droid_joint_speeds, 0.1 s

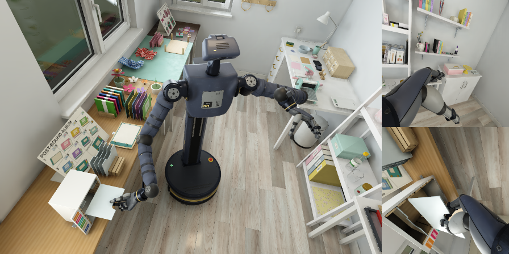R joints 21 34 -17 73 -21 -94 -93, 483 -596 166, 5 -100 8, -11 -9 -99, 0, tips 15 40 124, 23 54 125, 7 52 125, -10 43 55, -22 42 51. L joints 59 73 -30 141 37 -99 123, 493 330 550, 78 -23 -58, -41 -89 -20, 96, tips 15 12 123, 21 -106 124, 4 -106 125, -13 -107 122, -28 -104 102. Torso joints 771. Base. Camera 996 -380 1263, -65 20 -74, 21 97 8

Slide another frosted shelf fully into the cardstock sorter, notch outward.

[-0.01, 0.05, 0.03, -0.02, 0.08, 0.01, -0.09, 1.00, 0.000, 0.000, 0.000, 0.000, 0.000, 0.000, 0.000, 0.000, 0.000, 0.000, 0.000, 0.000, 0.000, 0.000, 0.000, 0.00, 0.00, 0.00, 0.00, 0.00, -0.01, 0.00, 0.00, 0.000, 0.000, 0.000, 0.000, 0.000, 0.000, 0.000, 0.000, 0.000, 0.000, 0.000, 0.000, 0.000, 0.000, 0.000, 0.000, 0.000, 0.000, 0.00]
